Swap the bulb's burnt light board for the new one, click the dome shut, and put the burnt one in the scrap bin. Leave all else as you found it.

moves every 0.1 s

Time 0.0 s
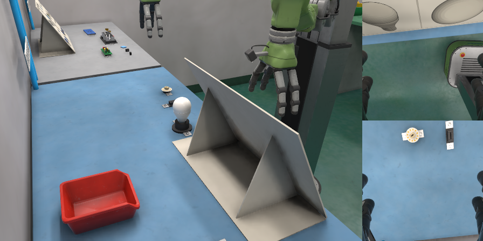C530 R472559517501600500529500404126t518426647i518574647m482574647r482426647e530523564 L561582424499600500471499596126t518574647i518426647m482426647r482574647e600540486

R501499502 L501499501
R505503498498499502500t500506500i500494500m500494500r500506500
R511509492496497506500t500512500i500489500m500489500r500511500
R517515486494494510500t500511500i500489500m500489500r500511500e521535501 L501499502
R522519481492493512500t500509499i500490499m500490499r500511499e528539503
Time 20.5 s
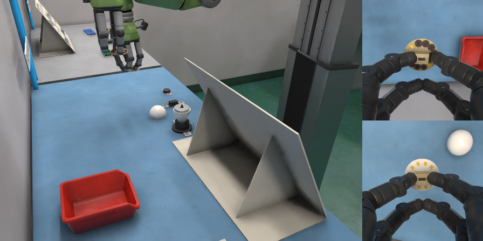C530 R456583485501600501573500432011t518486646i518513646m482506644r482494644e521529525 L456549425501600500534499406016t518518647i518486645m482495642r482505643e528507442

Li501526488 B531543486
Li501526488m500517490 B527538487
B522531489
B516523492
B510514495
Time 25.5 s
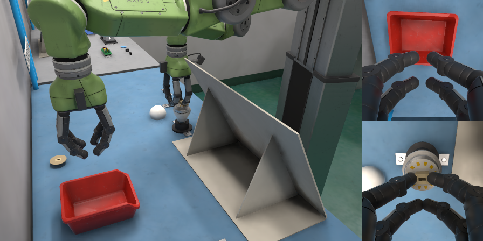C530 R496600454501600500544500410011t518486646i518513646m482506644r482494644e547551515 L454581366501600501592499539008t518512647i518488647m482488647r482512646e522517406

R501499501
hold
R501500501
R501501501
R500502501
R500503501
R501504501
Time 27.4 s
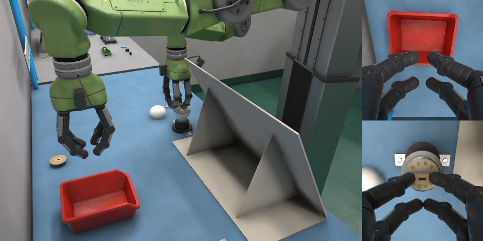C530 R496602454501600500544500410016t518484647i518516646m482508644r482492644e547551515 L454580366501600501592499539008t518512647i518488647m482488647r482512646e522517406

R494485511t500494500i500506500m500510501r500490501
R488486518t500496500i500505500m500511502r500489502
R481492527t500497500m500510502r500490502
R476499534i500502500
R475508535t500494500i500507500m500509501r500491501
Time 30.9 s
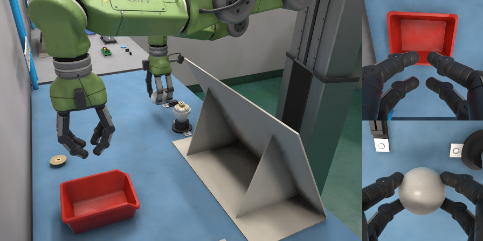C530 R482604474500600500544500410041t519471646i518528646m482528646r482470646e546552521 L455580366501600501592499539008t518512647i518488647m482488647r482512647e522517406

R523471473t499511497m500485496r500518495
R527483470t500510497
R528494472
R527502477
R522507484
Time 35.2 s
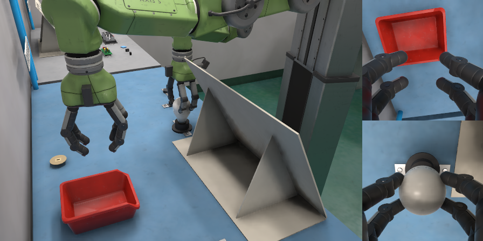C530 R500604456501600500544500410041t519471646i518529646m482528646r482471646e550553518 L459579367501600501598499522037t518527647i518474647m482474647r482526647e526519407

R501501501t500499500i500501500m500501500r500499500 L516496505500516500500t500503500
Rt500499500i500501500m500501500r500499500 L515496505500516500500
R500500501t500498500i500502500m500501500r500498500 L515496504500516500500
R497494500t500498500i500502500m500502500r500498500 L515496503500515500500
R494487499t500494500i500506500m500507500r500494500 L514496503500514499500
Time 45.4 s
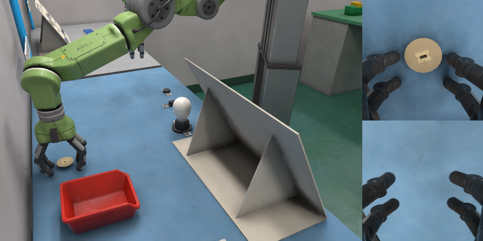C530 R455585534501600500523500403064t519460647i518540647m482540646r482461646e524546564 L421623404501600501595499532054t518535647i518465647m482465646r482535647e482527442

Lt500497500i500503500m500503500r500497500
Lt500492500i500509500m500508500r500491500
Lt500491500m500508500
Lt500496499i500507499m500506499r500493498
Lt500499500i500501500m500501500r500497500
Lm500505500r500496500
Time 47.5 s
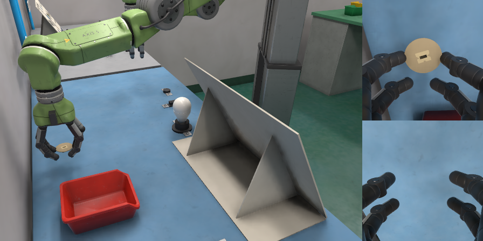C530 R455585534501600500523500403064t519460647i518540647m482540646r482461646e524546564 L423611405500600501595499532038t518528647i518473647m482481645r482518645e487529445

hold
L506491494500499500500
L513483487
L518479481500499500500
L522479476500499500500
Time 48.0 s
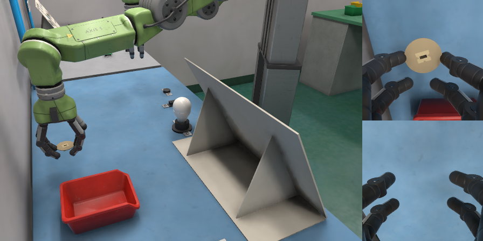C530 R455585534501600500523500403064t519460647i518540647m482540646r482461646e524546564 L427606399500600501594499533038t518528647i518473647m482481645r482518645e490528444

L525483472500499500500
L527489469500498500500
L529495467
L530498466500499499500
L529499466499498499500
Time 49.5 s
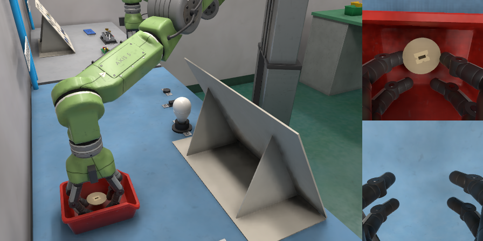C530 R455585534501600500523500403064t519460647i518540647m482540646r482461646e524546564 L454620365501600502593499538032t518525646i518476646m482481645r482518645e497526423

L501503501t500505501i500494501m500493501r500507501
Lt500511501i500487501m500487501r500515502
Li500490500m500487501r500515501
Lt500505500
Lm500495500r500505500
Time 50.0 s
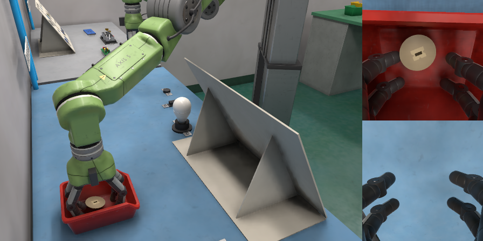C530 R455585534501600500523500403064t519460647i518540647m482540646r482461646e524546564 L454621365500600501593499538052t518535647i518466647m482468646r482532646e496526423

hold
hold
hold
hold
L501498502
hold
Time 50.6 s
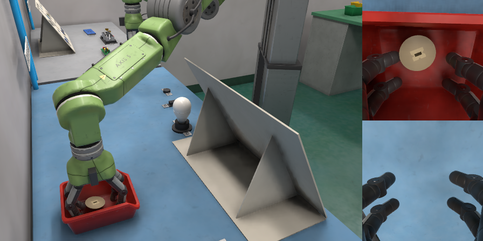C530 R455585534501600500523500403064t519460647i518540647m482540646r482461646e524546564 L454621365500600501593499538053t518535647i518466646m482466646r482534646e497526423

hold
hold
L501492501
L501484501
L502474501
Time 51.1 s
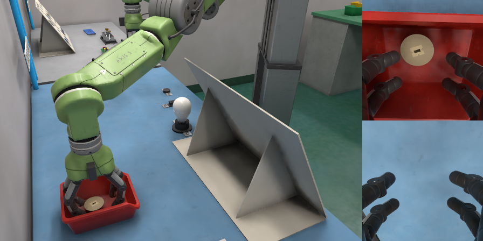C530 R455585534501600500523500403064t519460647i518540647m482540646r482461646e524546564 L454617365500600501593499538053t518535647i518466646m482466646r482534646e497527425

L502465501
L503457502
L504452503
L506450503e506493506
Re499501499 L509451504e505491505
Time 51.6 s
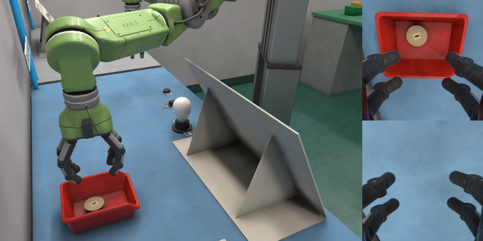C530 R455585534501600500523500403064t519460647i518540647m482540646r482461646e524546564 L455595366500600500593500538053t518535647i518466646m482466646r482534646e502525430

L508458503
L506467503
L505482502
hold
hold
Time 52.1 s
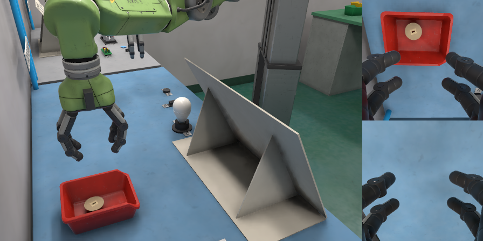C530 R455585534501600500523500403064t519460647i518540647m482540646r482461646e524546564 L457581367500600501593500538053t518535647i518466646m482466646r482534646e503521431

hold
L501499501
hold
hold
hold
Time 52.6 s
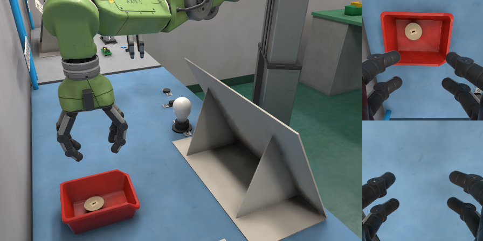C530 R455585534501600500523500403064t519460647i518540647m482540646r482461646e524546564 L457581367500600501593499538053t518535647i518466646m482466646r482534646e503521431

hold
hold
hold
hold
hold
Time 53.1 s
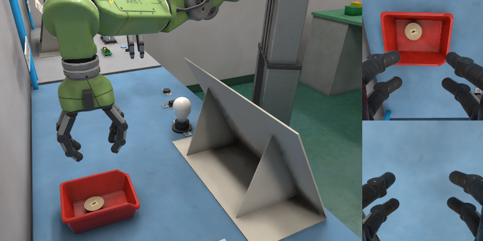C530 R455585534501600500523500403064t519460647i518540647m482540646r482461646e524546564 L457581367500600501593499538053t518535647i518466646m482466646r482534646e503521431

done
